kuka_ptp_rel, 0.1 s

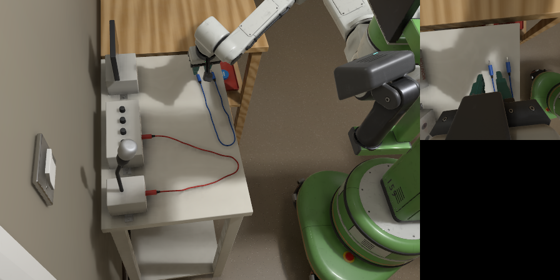R joints 89 93 -120 122 57 -72 122, 680 -349 69, 6 -32 -95, -98 -18 0, 28. Torso joints 399. Base. Camera 792 548 1024, -10 -54 -84, -99 8 7

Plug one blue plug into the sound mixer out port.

PTP_REL {A1 -0.14, A2 -0.94, A3 -0.72, A4 -0.90, A5 -0.95, A6 0.35, A7 -0.15}
